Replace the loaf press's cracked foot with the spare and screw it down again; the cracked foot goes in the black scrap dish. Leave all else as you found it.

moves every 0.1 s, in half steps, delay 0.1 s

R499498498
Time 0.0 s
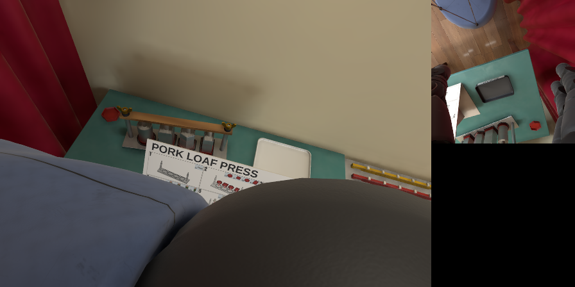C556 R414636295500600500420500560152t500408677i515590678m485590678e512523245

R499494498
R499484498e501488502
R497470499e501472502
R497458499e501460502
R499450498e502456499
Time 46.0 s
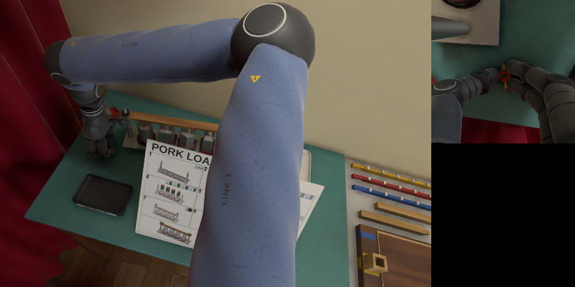C556 R439692367500600500491500400016t500480676i515517678m485520678e529558330

Rt500490500i500507500m500505500
hold
R497496499t500500501m500500501
R497480499t500504500i500498500m500498500
R499460498t500509498i500494498m500494498
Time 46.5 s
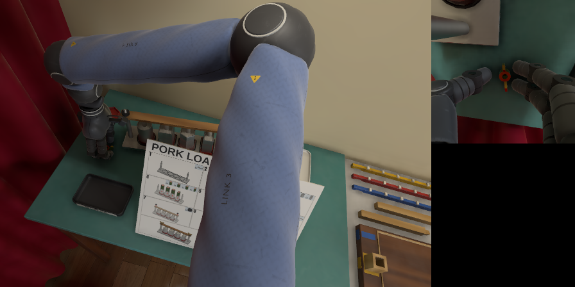C556 R439692367500600500491500400030t500472676i515523678m485525678e529558330

R502442499t500512496i500491497m500491497
R505434501t500500501i500502501m500501501
R505440504m500504502
R502454503
R501474502m500502500
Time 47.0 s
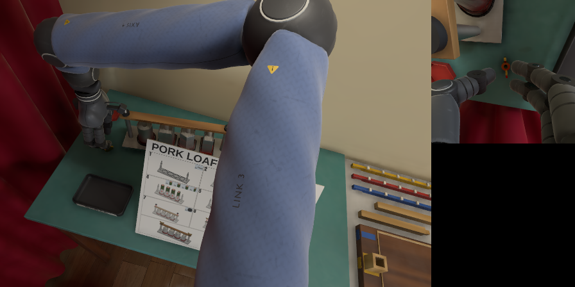C556 R440677368500600500491500400024t500476677i515522678m485523678e532549327

Rt500499500
Ri500501500
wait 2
Rt500492503i500508502m500508503
Rt500473506i500527505m500529506
Rt500449504i500545505m500541505
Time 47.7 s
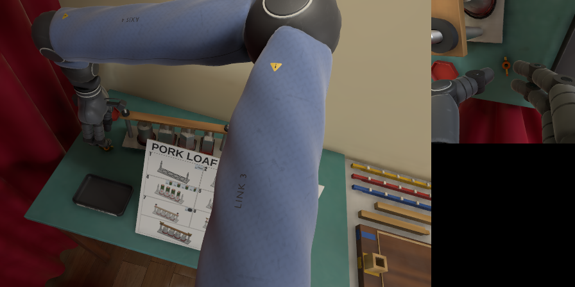C556 R441676368500600500491500400029t500474677i515525679m485525679e532549326

Rt500446498i500546501m500554498
Rt500461495i500535496m500537496
Rt500481495i500524494m500524495
Rt500491497i500516495m500512496
Rt500494498
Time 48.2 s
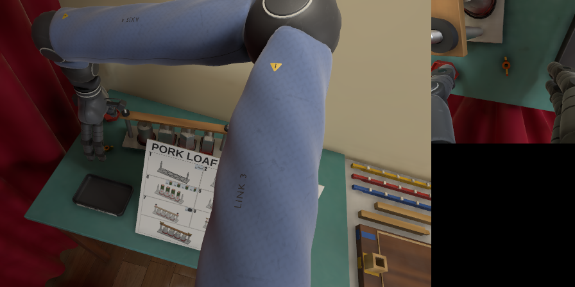C556 R441676368500600500491500400147t500412678i515581681m485584680e532549326

Rt500501499i500499499m500500499
R499492498t500511500i500488500m500489500
R502486499t500512500
R503482501t500511499i500489499m500490499
R501482502t500508499i500489499m500490499e500488496
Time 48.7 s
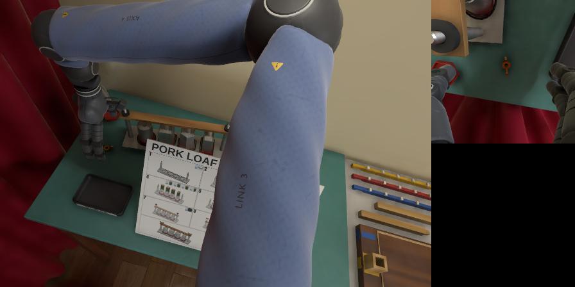C556 R441675368500600500491500400139t500418677i515579679m485580679e533548326

R501484502t500507500i500489500m500490500
R500484500t500506500i500488500m500488500
R503484501t500506500i500487500m500488500
R504480502t500507500i500488500m500489500
R504476502t500508500i500488500m500488500
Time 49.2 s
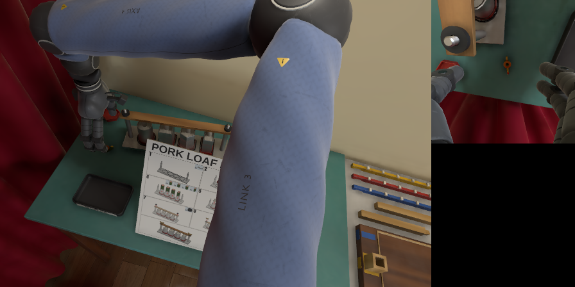C556 R442671369500600500491500400111t500429677i515562678m485564678e533545325

R504474502t500509500i500488498m500488500
R505472504t500509500i500488494m500488498
R507472505t500509499i500488488m500488492
R507472505t500509500i500487485m500488487
R507474505t500509500i500489488m500488484
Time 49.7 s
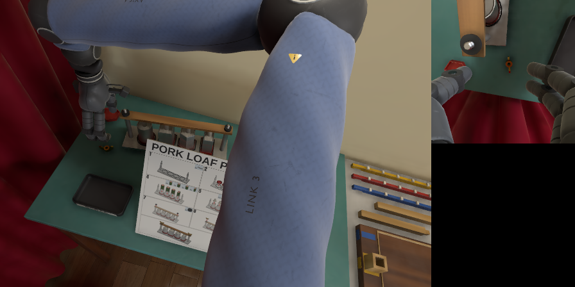C556 R444664370500600500491500400076t500443676i515540669m485543673e535540322

R507476505t500512494i500489494m500489490
R510478506t500512490i500491498m500490495
R512480509t500512485i500494499m500491498
R516484512t500512487i500496500m500494499
R516486512t500510492
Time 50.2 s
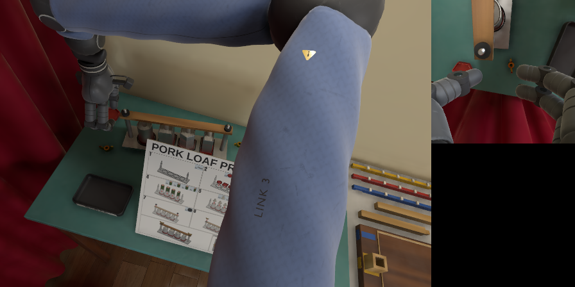C556 R447659372500600500491500400045t500460667i515526660m485528661e537538321

R515486510t500508497i500499500
R515486510t500506499
R516486512t500505500
R515488510
R511490507e504494495
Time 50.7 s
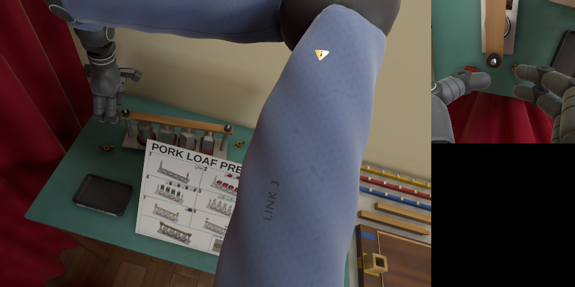C556 R452655376500600500491500400029t500473659i515524660m485525660e540536319

R510494506
R507494505
R507496505
R507496505
R507496505
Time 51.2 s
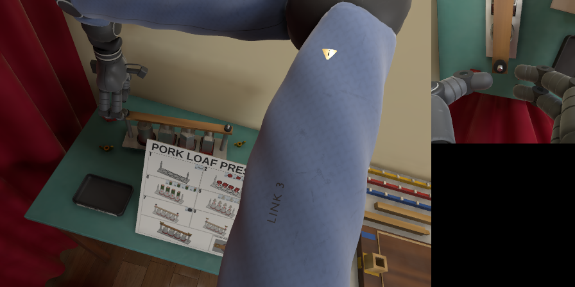C556 R455654378500600500491500400028t500474659i515524660m485525660e541535318

R507496505
R504496502
hold
hold
hold
hold
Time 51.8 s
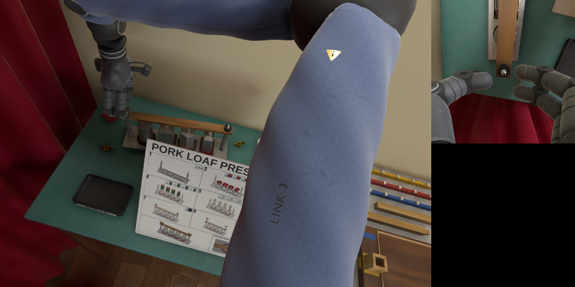C556 R457654379500600500491500400028t500474659i515524660m485525660e542535318

R497516499
R497536499
R497540499
R497530499
R496516498
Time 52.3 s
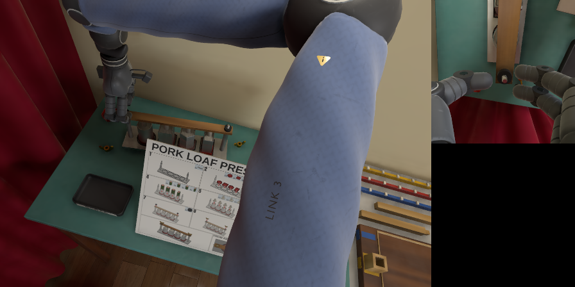C556 R457661380500600500491500400028t500474659i515524660m485525660e541539320

hold
hold
Rt500503500i500496500m500496500
Rt500504500i500495500m500495500
Ri500495500m500495500
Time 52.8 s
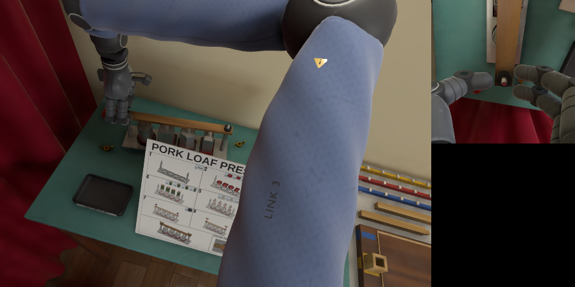C556 R457662379500600500491500400025t500475659i515523660m485523660e542540321

Rt500503500i500495500m500495500
Rt500503500i500495500m500495500
Rt500503500i500495500m500495500
Rt500504500i500495500m500495500
Rt500504500i500495500m500495500
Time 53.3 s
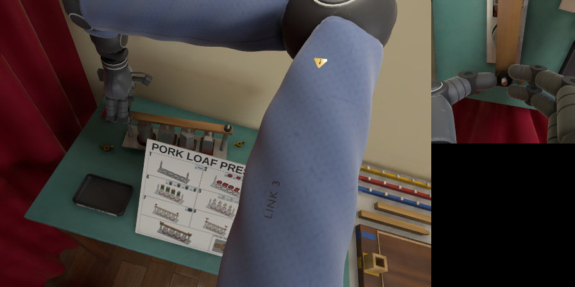C556 R457662379500600500491500400013t500480659i515515660m485516660e542540321

Rt500504500i500495500m500500499
Rt500500499i500499499m500499499
Rt500502498i500498498m500497498
Rt500503497i500497497m500496498
Rt500503498
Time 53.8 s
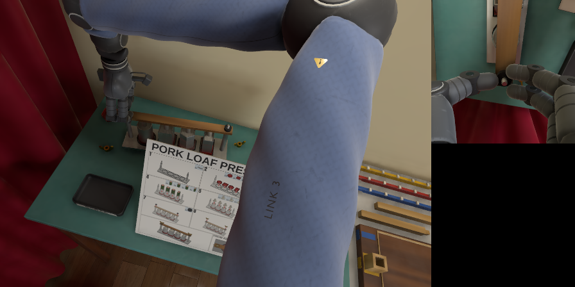C556 R457662379500600500491500400010t500482658i515513660m485516660e542540321

Ri500498499
hold
hold
R499480498
R499460498
R496446498
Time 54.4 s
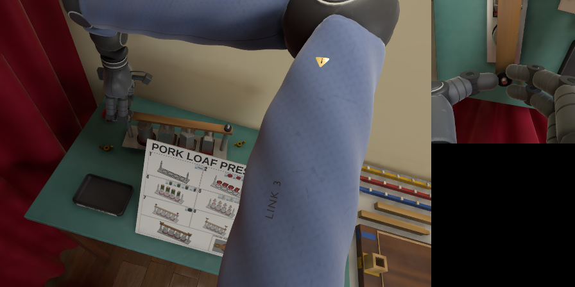C556 R457660379500600500491500400010t500482658i515513660m485516660e542540320

R494450497i500497498m500495498e494472490
R475474489
R454504480t500503498
R436542472t500504498
R430568471t500503499i500498499m500497499
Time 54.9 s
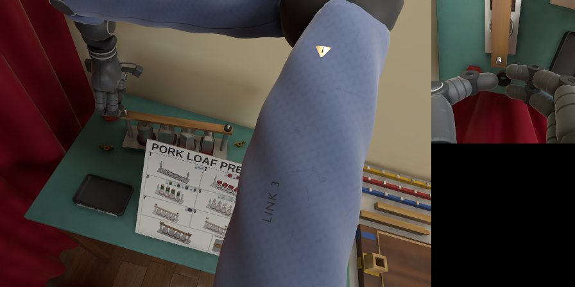C556 R450654377500600500491500400009t500482658i515513660m485514660e538535319

R427584468
R428586467e450556533
R428586467t500503498e446556531
R432584470t500504498m500497498e447558528
R449584479i500497499
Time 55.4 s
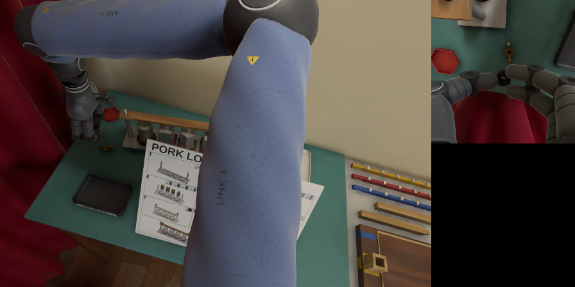C556 R432677369500600500491500400009t500482659i515513660m485514660e525548327

R469578486m500496498
R486562492
R495544496m500497499
R499522498m500497498
R499506498t500503498i500498499
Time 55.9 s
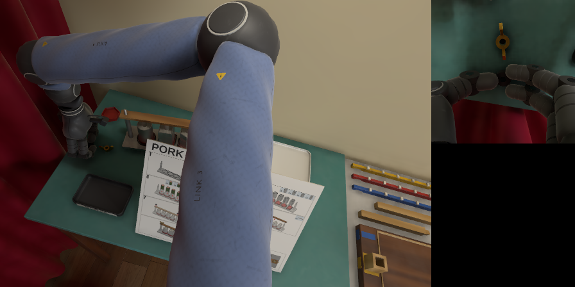C556 R426694367500600500491500400009t500482659i515513660m485514660e518561332

hold
Rm500498499
hold
R497502499
R497504499502502499500
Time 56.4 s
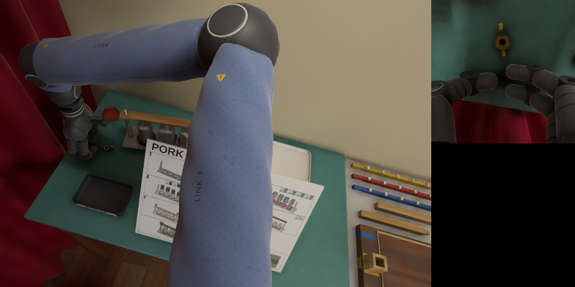C556 R426695367500600500491500400009t500482659i515513660m485514660e518562332

R497506499
R499506498500500500500
R499506498
R499506498
R499498498t500503499i500497498m500496498
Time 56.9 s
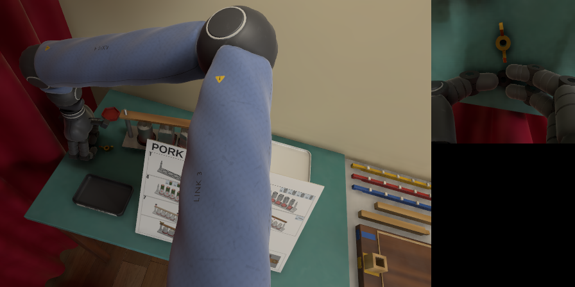C556 R426696367500600500490500400010t500482658i515513660m485515660e518563333

R498496497
hold
hold
R497498499
hold
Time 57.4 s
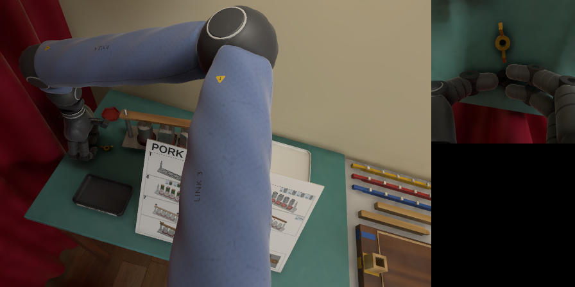C556 R426696367500600500490500400010t500482658i515513660m485515660e518562333

Rt500502499i500498499m500498499
Rt500501500i500499500m500499500
Rt500499500i500501500m500501500
Rt500497500i500503500m500503500
Rt500495500i500505500m500505500
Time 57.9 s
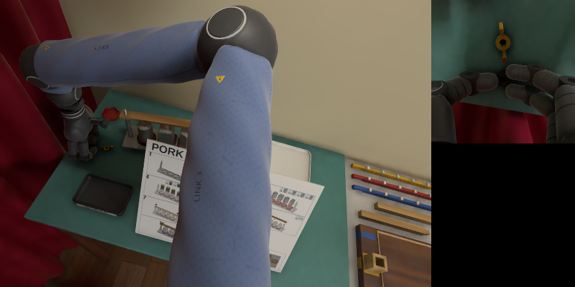C556 R426696367500600500490500400010t500481658i515513660m485515660e518562333

Rt500491500i500511500m500510500
Rt500493500i500511500m500509500
hold
hold
hold
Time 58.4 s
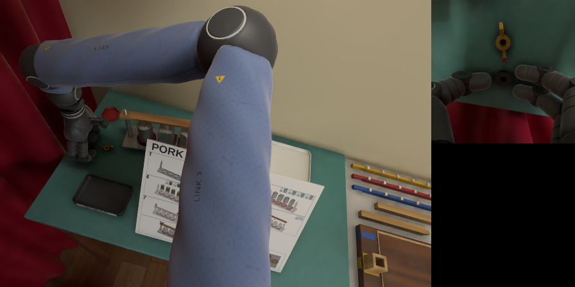C556 R426696367500600500490500400031t500472658i515526660m485526660e518563333

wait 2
R498490497t500502500i500498500m500499500
R498470497
R502446499
R514424501
R528414500
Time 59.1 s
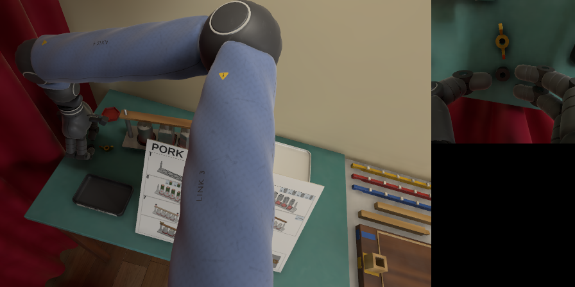C556 R426690367500600500490500400029t500474658i515524660m485525660e519559332

R547412501e548442475
R559414503e555442471
R565414502e560446468
R568418502e562452467
R573426502e564456466
